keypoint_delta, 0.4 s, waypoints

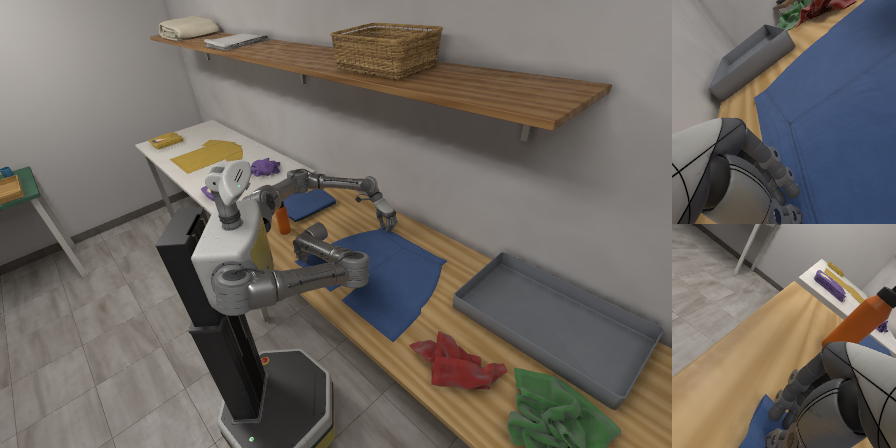R -255 1100 1277, -4 100 4, -65 -5 76, 8, tips 17 38 134, 25 63 135, 7 63 135, -11 63 131. L 144 1100 1462, 3 100 -5, -68 5 73, 7, tips 17 -39 134, 25 -62 136, 6 -62 135, -11 -63 131. Base. Camera 1131, -5 58 81, 100 9 0

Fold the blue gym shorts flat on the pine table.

R497500503506500493495499507t499497500i500503500m500503500r500503500 L496500504495500506507499493t499504500i500495500m500497500r500496500 B500500500
